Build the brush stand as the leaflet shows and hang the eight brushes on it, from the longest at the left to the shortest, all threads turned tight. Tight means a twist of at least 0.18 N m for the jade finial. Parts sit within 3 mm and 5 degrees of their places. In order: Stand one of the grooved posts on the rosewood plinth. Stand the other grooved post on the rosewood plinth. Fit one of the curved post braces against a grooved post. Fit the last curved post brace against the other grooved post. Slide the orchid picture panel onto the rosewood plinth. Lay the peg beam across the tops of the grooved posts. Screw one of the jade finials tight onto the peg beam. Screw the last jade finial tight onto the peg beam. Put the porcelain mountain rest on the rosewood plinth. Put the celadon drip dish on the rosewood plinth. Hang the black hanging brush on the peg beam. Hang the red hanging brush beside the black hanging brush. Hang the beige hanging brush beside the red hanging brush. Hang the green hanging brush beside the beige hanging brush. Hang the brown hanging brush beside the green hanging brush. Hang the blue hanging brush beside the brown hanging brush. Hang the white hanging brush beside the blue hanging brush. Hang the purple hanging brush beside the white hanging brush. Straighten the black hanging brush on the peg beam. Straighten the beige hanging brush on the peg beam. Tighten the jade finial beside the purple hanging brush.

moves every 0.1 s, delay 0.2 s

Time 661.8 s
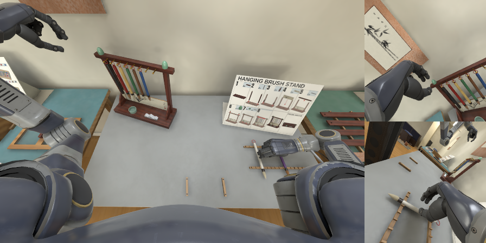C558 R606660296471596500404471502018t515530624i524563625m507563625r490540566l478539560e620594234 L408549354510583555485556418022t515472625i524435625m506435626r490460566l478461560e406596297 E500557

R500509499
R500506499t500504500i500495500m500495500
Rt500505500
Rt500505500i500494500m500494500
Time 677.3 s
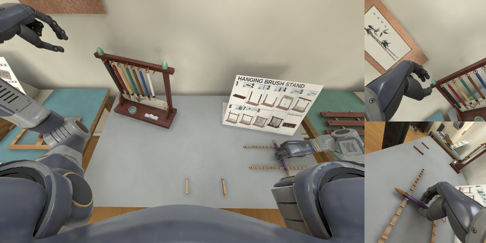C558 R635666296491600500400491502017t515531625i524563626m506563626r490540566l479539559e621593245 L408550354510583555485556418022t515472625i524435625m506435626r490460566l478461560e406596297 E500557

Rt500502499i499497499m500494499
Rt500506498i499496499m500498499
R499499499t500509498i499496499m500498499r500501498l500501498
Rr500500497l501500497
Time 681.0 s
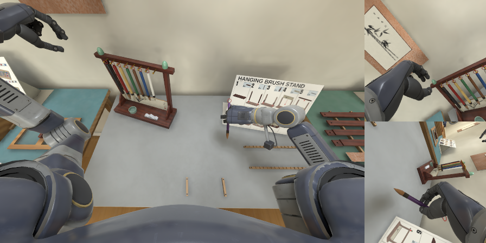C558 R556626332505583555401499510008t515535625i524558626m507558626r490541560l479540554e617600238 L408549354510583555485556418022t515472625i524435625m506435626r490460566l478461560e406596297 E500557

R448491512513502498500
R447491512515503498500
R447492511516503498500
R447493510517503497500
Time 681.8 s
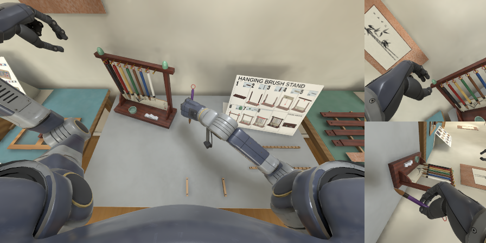C558 R507616346516548586402499519008t515535625i524558626m507558626r490541560l479540554e586625267 L408550354510583555485556418022t515472625i524435625m506435626r490460566l478461560e407596297 E500557

R448496510519503496500
R448496511519503496500
R449496511518503497500e464490533
R457495513516503497500
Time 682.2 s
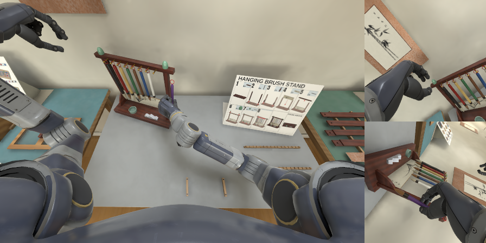C558 R484613351523522595403499524008t515535625i524558626m507558626r490541560l479540554e567627277 L408550354510583555485556418022t515472625i524435625m506435626r490460566l478461560e407596297 E500557

R467496515513502498500
R480497516509501498500
R492498517505501499500
R501499516
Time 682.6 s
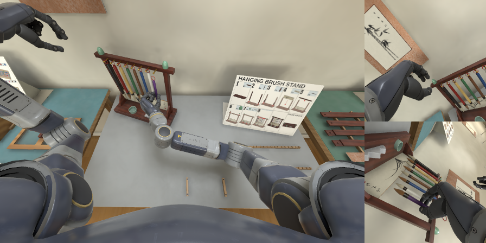C558 R469610357527503596404497527008t515535625i524558626m507558626r490541560l479540554e556622288 L408550354510583555485556418022t515472625i524435625m506435626r490460566l478461560e407596297 E500557

R505500513501500500500
R505500507
hold
Rt502507498m499497498
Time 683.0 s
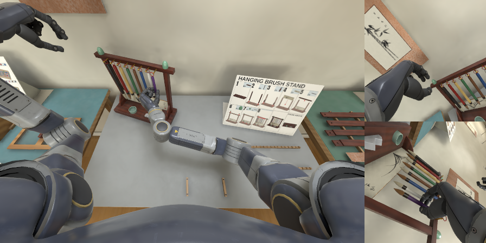C558 R470610363527501596404496527008t515535625i524558626m507558626r490541560l479540554e555621290 L408550354510583555485556418022t515472625i524435625m506435626r490460566l478461560e407596297 E500557

hold
hold
hold
hold
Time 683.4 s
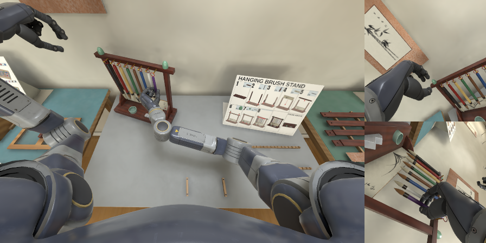C558 R470610363527501596404496527008t515535625i524558626m506558625r490541560l479540554e556620290 L408550354510583555485556418022t515472625i524435625m506435626r490460566l478461560e407596297 E500557

R502500499
hold
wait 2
R501499500499501499500
R501499501497501498500
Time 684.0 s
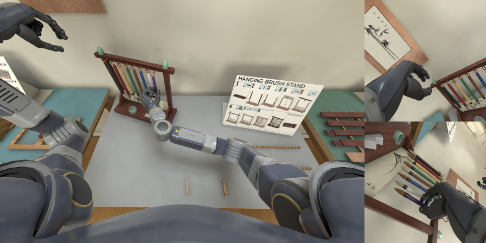C558 R470610363527501596404496527008t515535625i524558626m506558625r490541560l479540554e556621290 L408550354510583555485556418022t515472625i524435625m506435626r490460566l478461560e407596297 E500557

R502499504497501498500
R504499506
R505500508
R504500508
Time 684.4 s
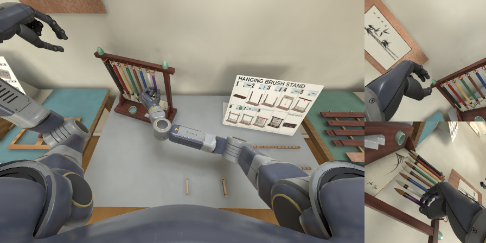C558 R470610364528504596404500528008t515535625i524558626m506558625r490541560l479540554e555620291 L408550354510583555485556418022t515472625i524435625m506435626r490460566l478461560e407596297 E500557

R503501505
R503502503
R502503501t500507498m500498500
hold
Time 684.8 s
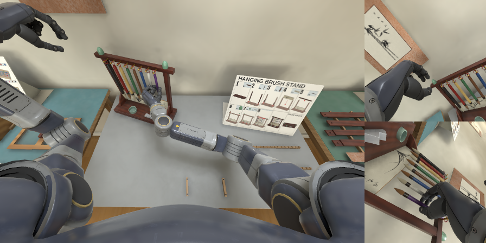C558 R472611368529504596404500529008t515535625i524558626m506558625r490541560l479540554e556619291 L408550354510583555485556418022t515472625i524435625m506435626r490460566l478461560e407596297 E500557

R501501499
hold
hold
hold
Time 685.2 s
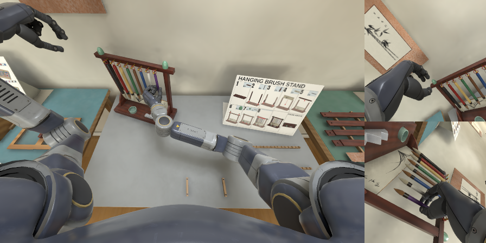C558 R472612368529504596404500529008t515535625i524558626m506559626r490541560l479540554e556619291 L408550354510583555485556418022t515472625i524435625m506435626r490460566l478461560e407596297 E500557

hold
hold
R501499499
R501498499
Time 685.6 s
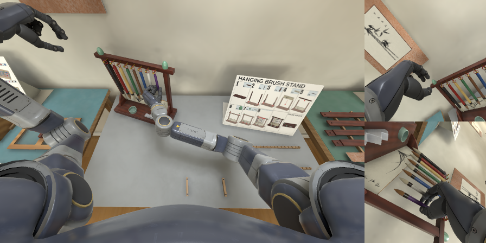C558 R472612368529504596404500529008t514535625i524558626m506559626r490541560l479540554e556619291 L408550354510583555485556418022t515472625i524435625m506435626r490460566l478461560e407596297 E500557

R501497499
R501496499
hold
hold
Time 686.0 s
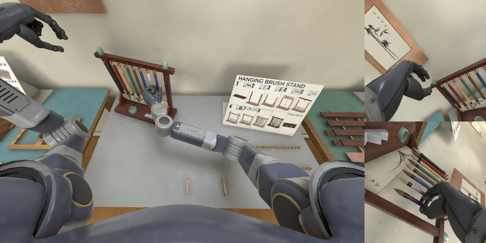C558 R472611368529504596404500529008t515535625i524558626m506559626r490541560l479540554e556619291 L408550354510583555485556418022t515472625i524435625m506435626r490460566l478461560e407596297 E500557

hold
R501500498501500501500
R501500498503499501500
R501501498503498502500
R501501499503498502500
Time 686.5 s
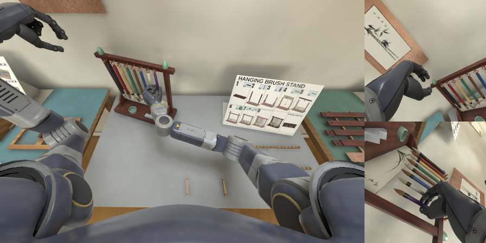C558 R472611368529503596404499529008t515535625i524558626m506559626r490541560l479540554e556619291 L408550354510583555485556418022t515472625i524435625m506435626r490460566l478461560e407596297 E500557

R501501499
R501501499502500501500
R501501499
R501501499500500500500
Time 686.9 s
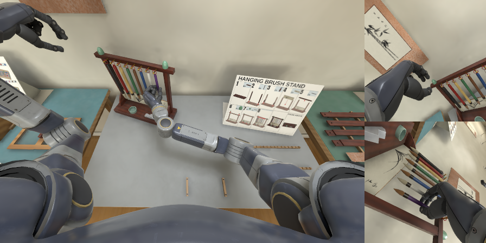C558 R472611368526500596404496526008t515535625i524558626m506559626r490541560l479540554e557621289 L408550354510583555485556418022t515472625i524435625m506435626r490460566l478461560e407596297 E500557

hold
hold
Rt502507498m500497498
Rt502505499i499497499m500497499
